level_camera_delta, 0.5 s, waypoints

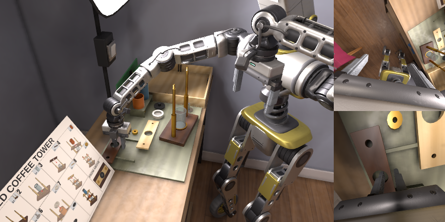R -213 835 862, 1 100 0, 98 -1 -22, 25. L 228 417 613, 0 100 0, -50 0 87, 110. Base. Camera 1664, 0 60 80, 100 1 0

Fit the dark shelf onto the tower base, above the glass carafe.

R500495501500499500475 L500500500 B500500500
